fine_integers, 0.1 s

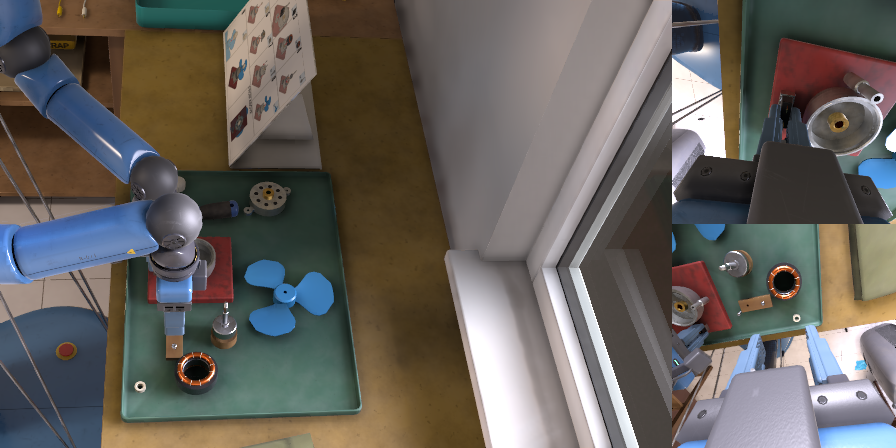R 340 -216 201, 0 0 -100, 0 -100 0, 50. L 308 -8 51, 0 0 -100, 100 1 0, 10. Base. Camera 353 -1001 1399, 16 62 -77, 99 -10 13
33954,-21571,20141,31410,-17,-70,5045,30759,-824,5053,22108,22274,44,1024,0,0,0

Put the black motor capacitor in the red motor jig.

33954,-21567,20131,31409,-16,-72,5045,30773,-836,5028,22099,22261,29,2524,-11,19,2
